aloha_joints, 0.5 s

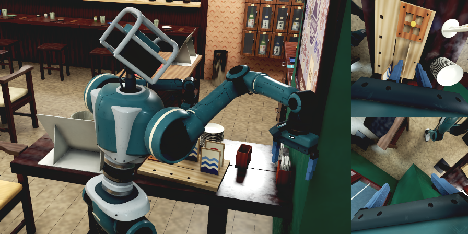R joints 116 -3 78 106 61 94 73, 257 -525 1202, 0 0 -100, 0 100 0, 110. L joints 72 43 -72 90 76 -95 -15, 509 236 980, 1 1 -100, 85 52 1, 34. Torso joints 463. Base. Camera -639 -1062 1800, 58 70 -41, 78 -63 3
[1.251, 0.755, -1.263, 1.565, 1.328, -1.652, -0.256, 0.31, 2.029, -0.049, 1.367, 1.851, 1.072, 1.643, 1.273, 1.00, 0.463, 0.000, 0.000, 0.000]

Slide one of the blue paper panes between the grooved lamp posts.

[1.211, 0.703, -1.319, 1.508, 1.283, -1.560, -0.261, 0.31, 2.029, -0.049, 1.367, 1.850, 1.071, 1.644, 1.274, 1.00, 0.462, 0.000, 0.000, 0.000]
